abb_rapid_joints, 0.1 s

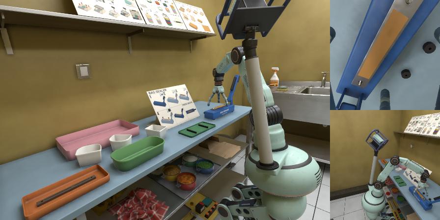R joints 35 12 94 7 65 -33, 393 -262 100, 0 0 -100, 100 -8 0, 142, tips 0 -82 147, 70 41 146, -71 41 147. Torso joints 146. Base. Camera -315 979 435, 71 -65 -25, -69 -73 -7
MoveAbsJ [34.8,12.3,93.6,7.4,64.8,-32.9], vmax, fine, tool0;
g_MoveTo 142.1;
Set_thumb [0.0,-81.8,146.6];
Set_index [70.1,41.0,146.5];
Set_middle [-71.0,41.1,146.6];
Set_torso [146.2];
Set_base [0.0,0.0,0.0];

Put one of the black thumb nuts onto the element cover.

MoveAbsJ [34.9,12.2,93.0,7.3,65.4,-34.1], vmax, fine, tool0;
g_MoveTo 123.0;
Set_thumb [0.0,-68.8,146.5];
Set_index [59.1,34.2,146.5];
Set_middle [-60.0,34.9,146.7];
Set_base [0.0,0.2,0.0];
